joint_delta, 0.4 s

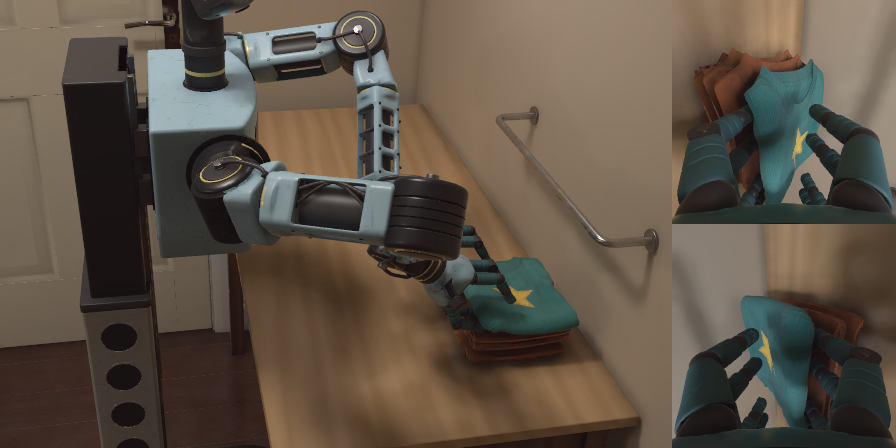R joints 109 41 -139 131 -162 68 119, 495 -164 878, 78 -1 -62, -62 0 -78, 51, tips 19 -34 131, 19 33 131, -19 33 131, -19 -34 131. L joints 106 -7 -128 103 -134 72 129, 496 -53 878, 79 -1 -62, 62 0 79, 50, tips 19 34 131, 19 -33 131, -19 -33 131, -19 34 131. Torso joints 664. Base. Camera -4 -1259 1732, 18 84 -52, 98 -19 3

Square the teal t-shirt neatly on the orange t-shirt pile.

R477534529524502518468499t500500500i500499500m500500500r500500500 L506504511521514508501501t500500500i500499500m500499500r500500500 B500500500
